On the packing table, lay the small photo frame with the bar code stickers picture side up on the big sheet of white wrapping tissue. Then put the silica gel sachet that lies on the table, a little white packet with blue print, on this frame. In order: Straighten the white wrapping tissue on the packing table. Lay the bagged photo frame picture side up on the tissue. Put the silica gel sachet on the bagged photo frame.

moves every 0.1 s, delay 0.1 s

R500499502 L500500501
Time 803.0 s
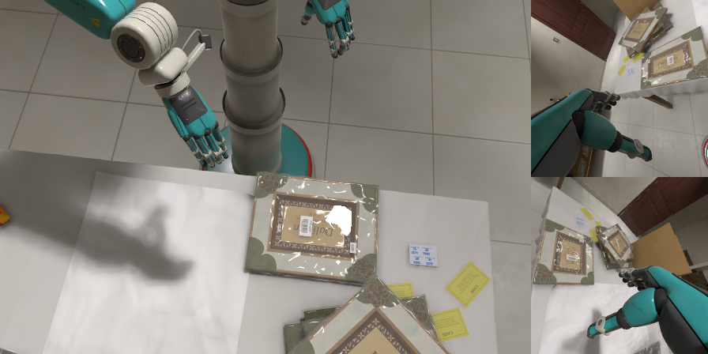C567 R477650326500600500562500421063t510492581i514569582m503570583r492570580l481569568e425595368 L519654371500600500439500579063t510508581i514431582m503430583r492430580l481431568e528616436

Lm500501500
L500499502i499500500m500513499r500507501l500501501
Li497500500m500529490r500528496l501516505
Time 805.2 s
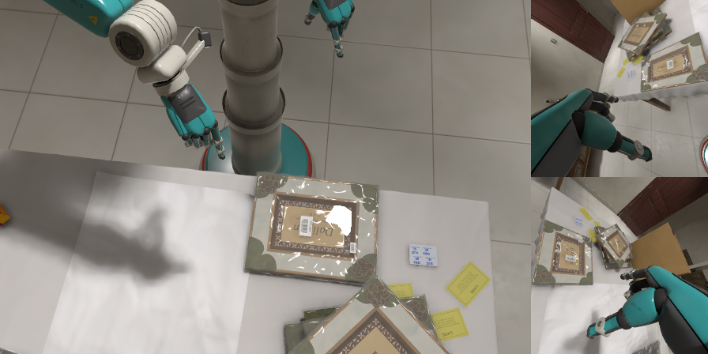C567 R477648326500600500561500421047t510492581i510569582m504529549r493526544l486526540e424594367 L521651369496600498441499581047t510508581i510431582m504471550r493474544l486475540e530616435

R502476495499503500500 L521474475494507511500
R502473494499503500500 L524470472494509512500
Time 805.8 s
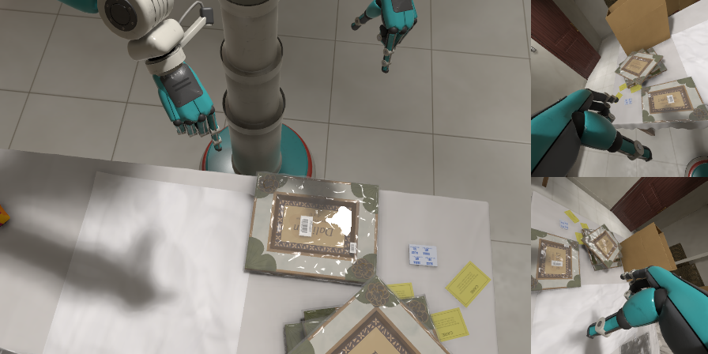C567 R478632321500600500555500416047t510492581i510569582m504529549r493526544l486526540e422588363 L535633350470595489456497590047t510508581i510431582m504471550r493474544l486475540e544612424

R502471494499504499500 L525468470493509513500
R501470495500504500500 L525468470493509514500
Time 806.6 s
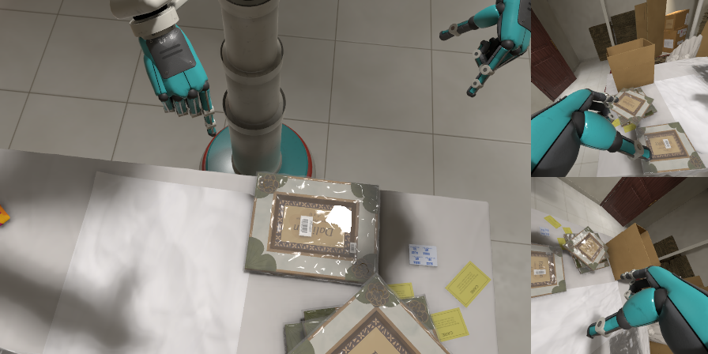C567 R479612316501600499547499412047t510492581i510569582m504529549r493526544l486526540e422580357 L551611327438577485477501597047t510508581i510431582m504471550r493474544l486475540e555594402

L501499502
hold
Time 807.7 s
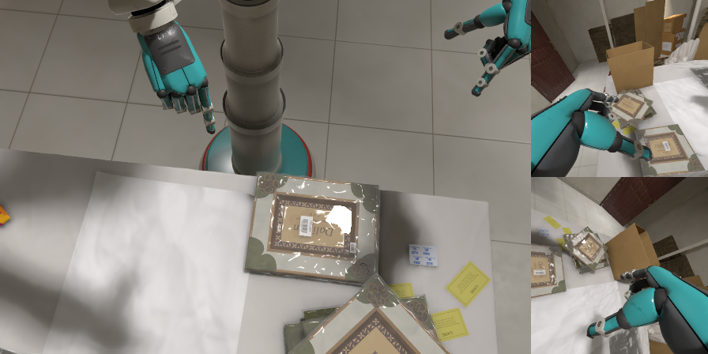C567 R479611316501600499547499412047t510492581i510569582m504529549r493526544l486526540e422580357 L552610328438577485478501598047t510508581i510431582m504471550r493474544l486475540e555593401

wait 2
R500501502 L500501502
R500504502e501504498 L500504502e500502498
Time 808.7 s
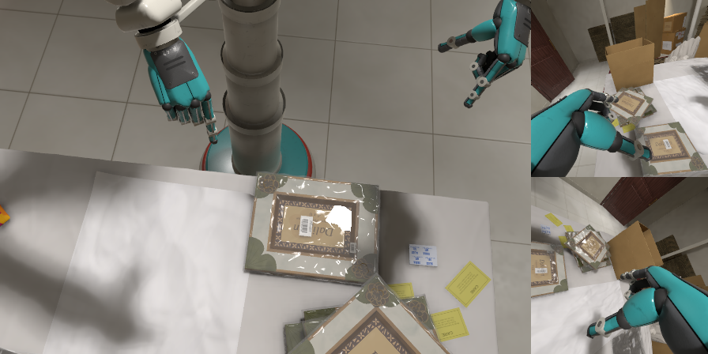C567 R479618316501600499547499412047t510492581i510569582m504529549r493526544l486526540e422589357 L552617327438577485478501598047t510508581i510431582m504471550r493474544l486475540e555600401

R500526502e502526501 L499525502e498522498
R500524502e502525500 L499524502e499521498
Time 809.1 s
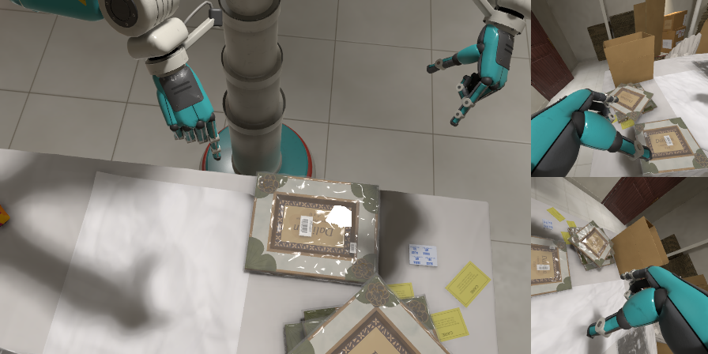C567 R479629316501600499547499412047t510492581i510569582m504529549r493526544l486526540e423600358 L552628328438577485478501598047t510508581i510431582m504471550r493474544l486475540e554610401

R500520502e501523499 L500519502e500521498
R500520502e502524499 L500520502e500522498
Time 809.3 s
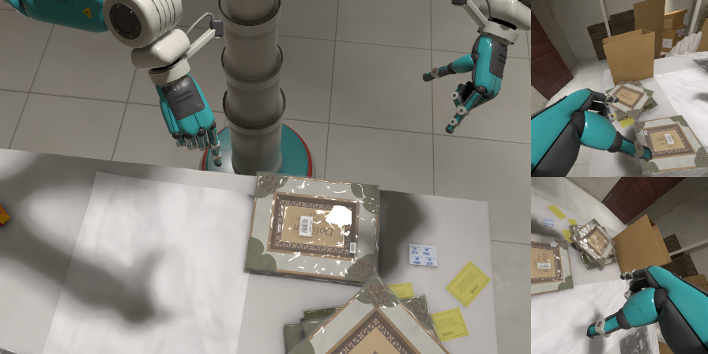C567 R479633316501600499547499412047t510492581i510569582m504529549r493526544l486526540e423605359 L552632328438577485478501598047t510508581i510431582m504471550r493474544l486475540e555614401

R500521502e502524499 L500521502e500522498
R500522502e502524499 L500522502e500522498
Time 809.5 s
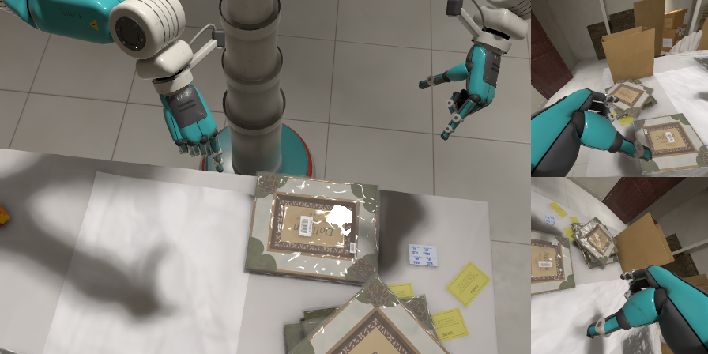C567 R479637316501600499547499412047t510492581i510569582m504529549r493526544l486526540e423610359 L552637328438577485478501598047t510508581i510431582m504471550r493474544l486475540e555619401

R500522502e502524499 L500523502e500522498
R499521502e501523499 L500521502e500522498
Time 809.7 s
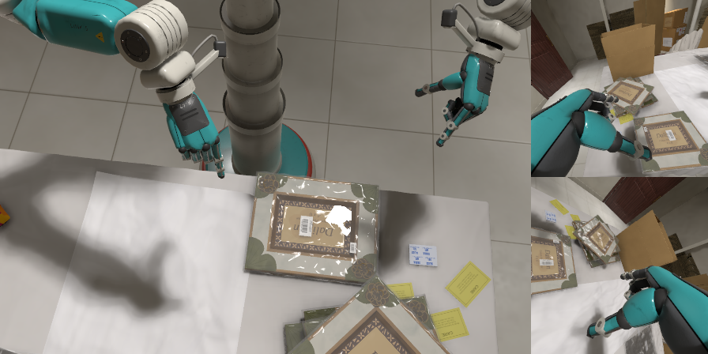C567 R479643317501600499547499412047t510492581i510569582m504529549r493526544l486526540e424618359 L552643327438577485478501598047t510508581i510431582m504471550r493474544l486475540e555627401

R499521502e501523499 L500521502e500522498
R499521502e502523499 L499521502e500522498
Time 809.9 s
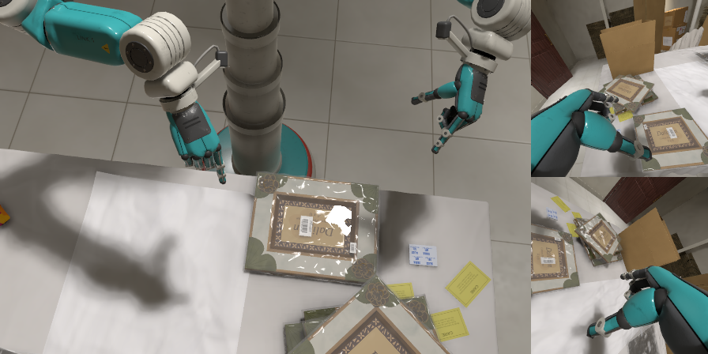C567 R479647316501600499547499412047t510492581i510569582m504529549r493526544l486526540e424620359 L552646327438577485478501598047t510508581i510431582m504471550r493474544l486475540e555629401

R500522502e502524499 L499522502e500522498
R500521502e502524499 L500521502e500522498
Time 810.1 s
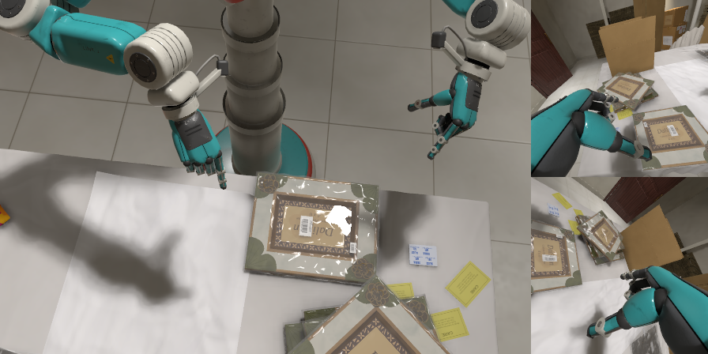C567 R479652317501600499547499412047t510492581i510569582m504529549r493526544l486526540e424625359 L552651327438577485478501598047t510508581i510431582m504471550r493474544l486475540e555634401

R500520502e502523498 L500520502e501522498
R500521501e502523499 L500521502e501522498
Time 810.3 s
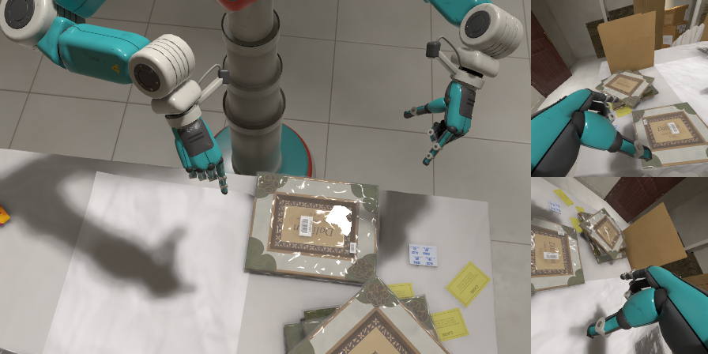C567 R479656317501600499547499412047t510492581i510569582m504529549r493526544l486526540e424630359 L552656327438577485478501598047t510508581i510431582m504471550r493474544l486475540e555639401

R500521501e502523499 L500521502e500522498
R500520502e502523499 L500520502e500522498
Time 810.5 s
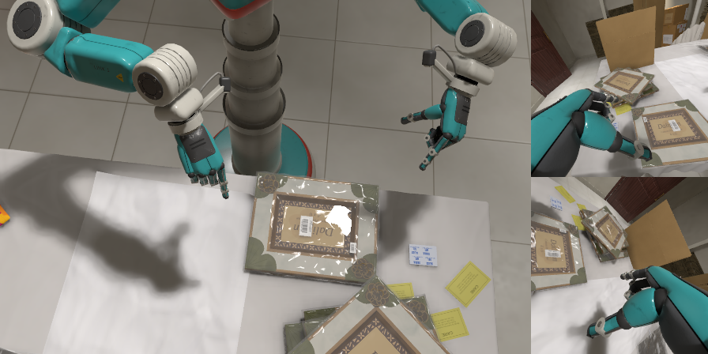C567 R479661317501600499547499412047t510492581i510569582m504529549r493526544l486526540e424635359 L552660327438577485478501598047t510508581i510431582m504471550r493474544l486475540e555644401

R500521502e502523499 L500521502e501522498
R499521502e501523499 L500521502e501522498
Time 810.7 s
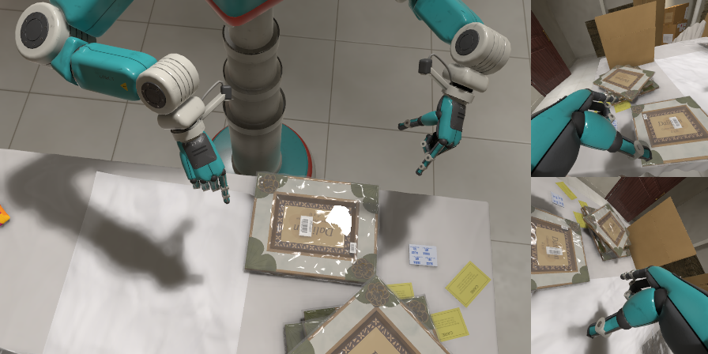C567 R479665317501600499547499412047t510492581i510569582m504529549r493526544l486526540e424640360 L552664328438577485478501598047t510508581i510431582m504471550r493474544l486475540e555649401

R499522502e502523499 L500522502e501522498
R500521502e502523499 L500520502e501522498
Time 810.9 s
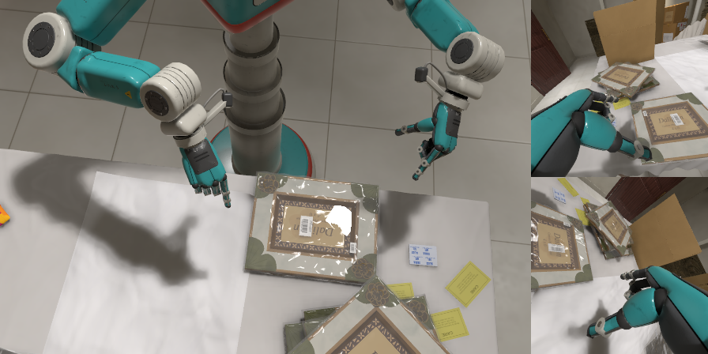C567 R479670317501600499547499412047t510492581i510569582m504529549r493526544l486526540e424645360 L552669328438577485478501598047t510508581i510431582m504471550r493474544l486475540e555654401

R500521501e502523498 L500521502e501522498
R500521501e502523499 L500521502e501522498
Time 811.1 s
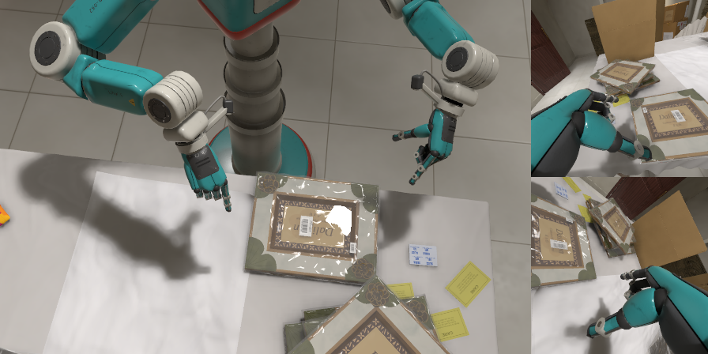C567 R479675317501600499547499412047t510492581i510569582m504529549r493526544l486526540e425650360 L552674328438577485478501598047t510508581i510431582m504471550r493474544l486475540e556659401

R500521502e502523499 L500521502e500522498
R500520502e502523499 L499520502e501522498
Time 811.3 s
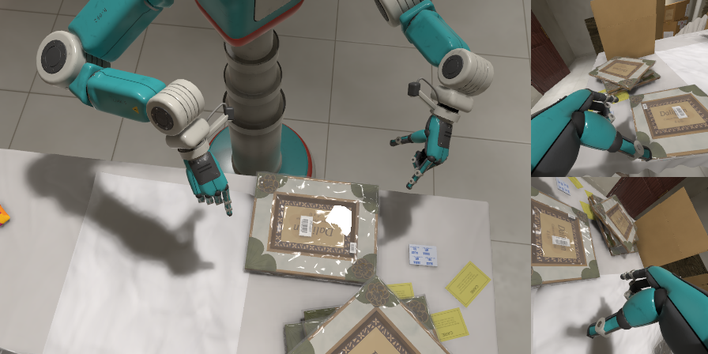C567 R479679316501600499547499412047t510492581i510569582m504529549r493526544l486526540e425655360 L552678328438577485478501598047t510508581i510431582m504471550r493474544l486475540e556664401

R499519502e502523499 L499520502e501522498
R499520501e502523499 L500520502e501522498
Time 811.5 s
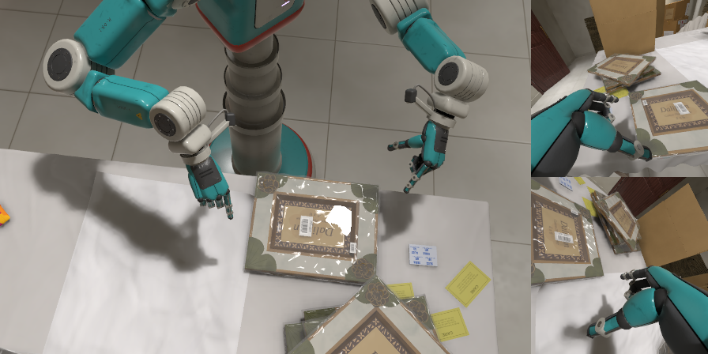C567 R479684317501600499547499412047t510492581i510569582m504529549r493526544l486526540e425660360 L552683328438577485478501598047t510508581i510431582m504471550r493474544l486475540e556668401

R500521501e502523499 L500520501e501522498
R500520502e502523498 L500520501e501522498
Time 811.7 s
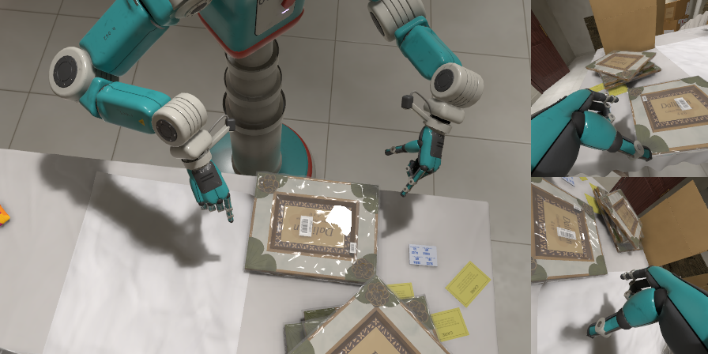C567 R479688317501600499547499412047t510492581i510569582m504529549r493526544l486526540e425665361 L552687328438577485478501598047t510508581i510431582m504471550r493474544l486475540e556673401

R500520502e502523499 L500521502e501523498
R500521502e502523499 L500521502e501523498
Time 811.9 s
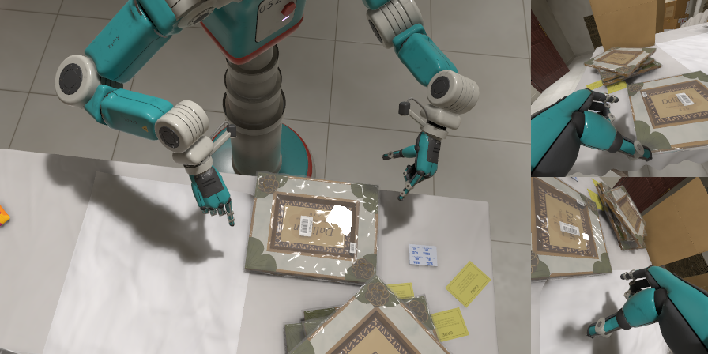C567 R479692317501600499547499412047t510492581i510569582m504529549r493526544l486526540e426670361 L552691328438577485478501598047t510508581i510431582m504471550r493474544l486475540e556678401

R500520501e502524499 L500520502e502522498
R499518501e502523498 L500518501e502521498
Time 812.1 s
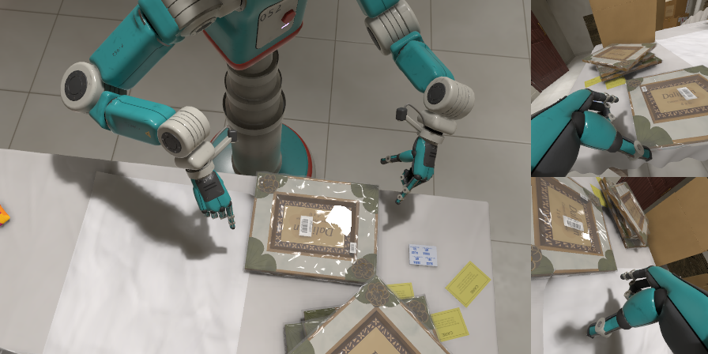C567 R479697317501600499547499412047t510492581i510569582m504529549r493526544l486526540e426675361 L552696328438577485478501598047t510508581i510431582m504471550r493474544l486475540e557683401

R499515501e502522497 L499514501e503521497
R500511502e502518497 L499511502e502516498
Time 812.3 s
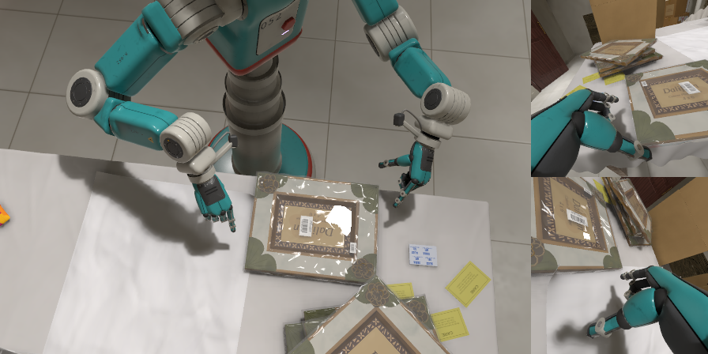C567 R479701317501600499547499412047t510492581i510569582m504529549r493526544l486526540e426680361 L552700328438577485478501598047t510508581i510431582m504471550r493474544l486475540e557688400

R500507502e502512498 L500508502e501510498
R500504502e502506499
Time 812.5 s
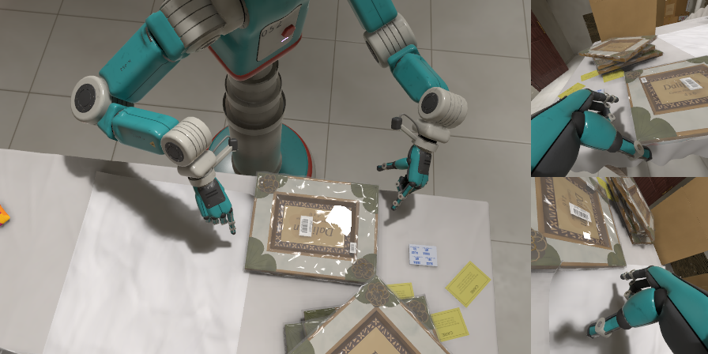C567 R479704317501600499547499412047t510492581i510569582m504529549r493526544l486526540e427684361 L552703328438577485478501598047t510508581i510431582m504471550r493474544l486475540e558692400

hold
hold
